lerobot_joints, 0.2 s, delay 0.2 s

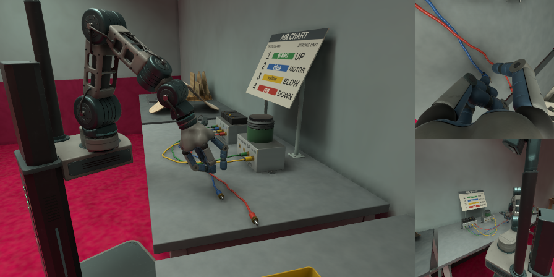R joints 104 -37 9 128 -10 19 44, 226 -507 68, 30 -30 -90, -31 -93 20, 0, tips 0 21 128, 34 0 158, 0 -19 96, 2 0 148. Torso joints 583. Base. Camera -270 -1094 420, 60 74 -31, 77 -63 -1
{"j1.pos": 104.2, "j2.pos": -37.2, "j3.pos": 8.8, "j4.pos": 128.0, "j5.pos": -9.9, "j6.pos": 19.4, "j7.pos": 44.3, "grip.pos": 0, "thumb_x.pos": 0.0, "thumb_y.pos": 21.4, "thumb_z.pos": 128.0, "index_x.pos": 34.4, "index_y.pos": 0.0, "index_z.pos": 157.6, "middle_x.pos": 0.0, "middle_y.pos": -18.6, "middle_z.pos": 95.8, "ring_x.pos": 2.4, "ring_y.pos": 0.0, "ring_z.pos": 147.7, "t1.pos": 582.8, "forward.pos": 0.0, "left.pos": 0.0, "turn_left.pos": 0.0}

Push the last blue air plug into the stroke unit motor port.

{"j1.pos": 104.4, "j2.pos": -35.9, "j3.pos": 12.2, "j4.pos": 130.7, "j5.pos": -8.9, "j6.pos": 11.8, "j7.pos": 46.8, "grip.pos": 0, "thumb_x.pos": 0.0, "thumb_y.pos": 28.8, "thumb_z.pos": 120.8, "index_x.pos": 35.1, "index_y.pos": 0.0, "index_z.pos": 157.4, "middle_x.pos": 0.0, "middle_y.pos": -23.0, "middle_z.pos": 97.1, "ring_x.pos": 4.3, "ring_y.pos": 0.0, "ring_z.pos": 146.2, "t1.pos": 582.8, "forward.pos": 0.0, "left.pos": 0.0, "turn_left.pos": 0.0}
